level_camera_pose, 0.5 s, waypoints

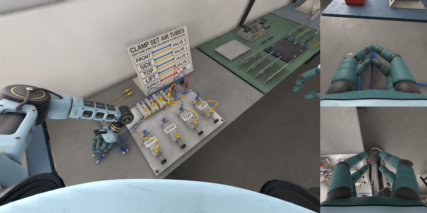R 554 369 306, -12 99 -8, 54 0 -84, 25, tips 19 -20 131, 19 21 131, -19 20 131, -19 -21 131. L -301 615 150, -64 55 -54, -64 0 77, 0, tips 19 4 132, 19 -7 132, -19 -11 132, -19 4 132. Base. Head 2 57. Camera 655, 0 84 54, 100 0 0
R639592326488599492554500416025t500500500i500500500m500500500r500500500 L425654287436555446436500577000t500500500i500500500m500500500r500500500 B500500500 E500500

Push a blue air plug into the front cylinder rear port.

L425650287436555446436500576000t500492496i500513494m500512495r500489495
